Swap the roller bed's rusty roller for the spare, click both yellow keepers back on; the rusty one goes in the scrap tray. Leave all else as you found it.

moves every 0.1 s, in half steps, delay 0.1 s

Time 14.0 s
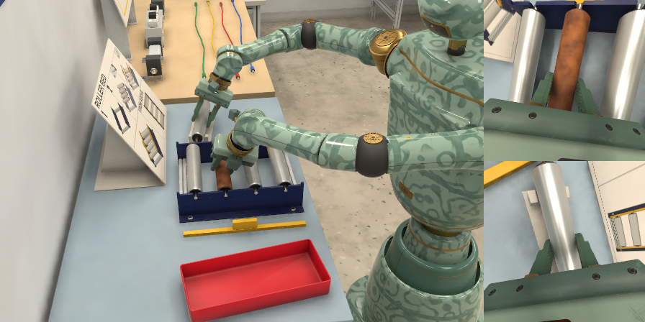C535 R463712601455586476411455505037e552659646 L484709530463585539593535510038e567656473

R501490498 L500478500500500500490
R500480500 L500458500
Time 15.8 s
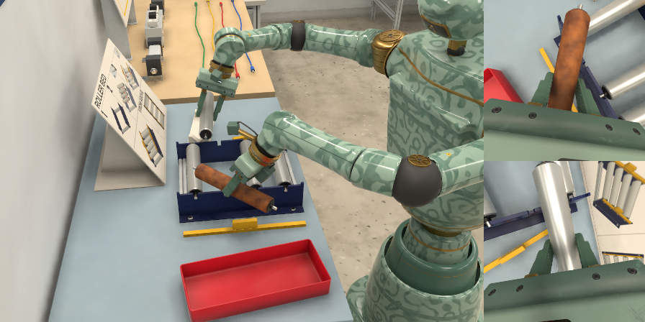C535 R471691571467591476406465496037e540656635 L493692486450585514551517584038e577644435

R524496433501496496500 L521498426508462496500
R524496433501496496500 L521498426508462493500
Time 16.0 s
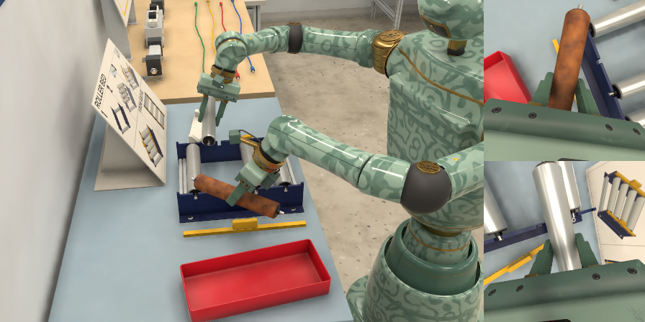C535 R474691562469592476406467494037e536656629 L495692477449586508536513592038e581644429

R521496433501496496500 L521498426508462493500
R521498433501496496500 L521498426508462493500
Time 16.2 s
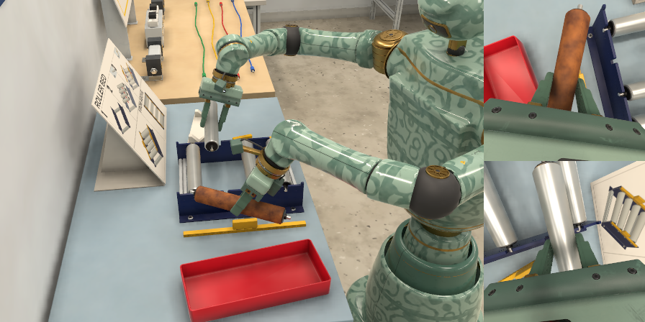C535 R475691557471593477405468493037e534656627 L497692471450587505527510596038e583644427

R522496431501496496500 L521498426508462496500
R524496433501496496500 L522498429508464496500
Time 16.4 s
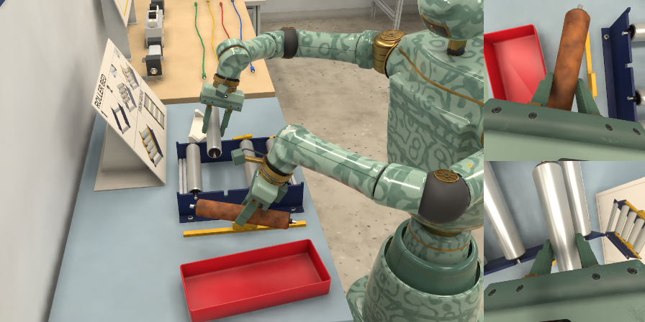C535 R477691549473593476405470492037e532656622 L499693463452588500513507599038e585643424

R522496434501496496500 L522500429506464495500
R522502439501496496500 L519504432506462495500
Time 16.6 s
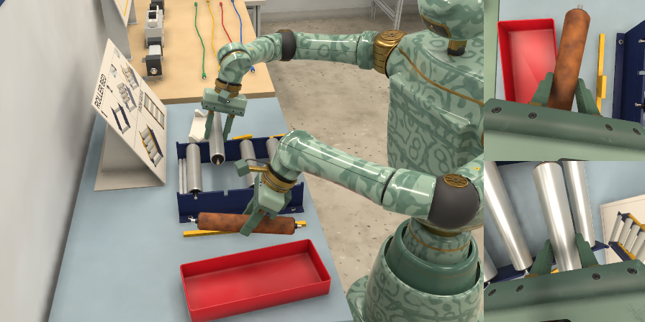C535 R479691542475594477404472490037e529656617 L501693455453588496500504600038e588643421

R519510444502496497500 L518512440506462495500
R515520456 L516528452506470495500
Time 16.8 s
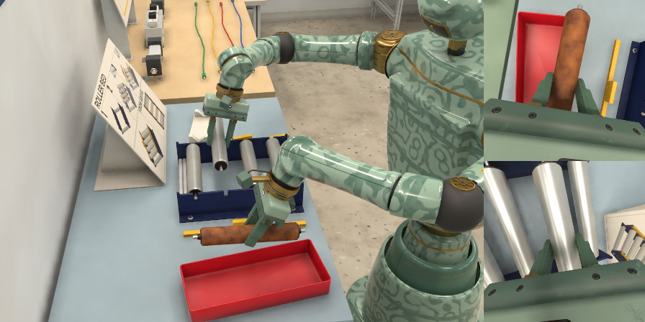C535 R481692536477595477404474489037e527656612 L503694448456589492486502599038e590643418

R511526473 L515546461504482498500
R505528486498500499500 L511554473503492500500
